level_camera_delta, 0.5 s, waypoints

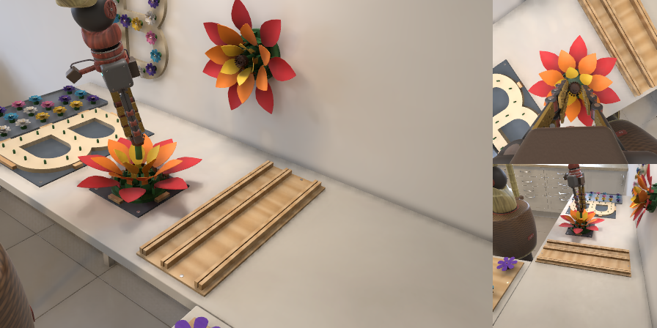R -223 496 958, 20 97 10, 41 1 -91, 30. Base. Camera 647, 3 51 86, 100 -6 0

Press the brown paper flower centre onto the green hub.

R498529500498501501495 B500500500
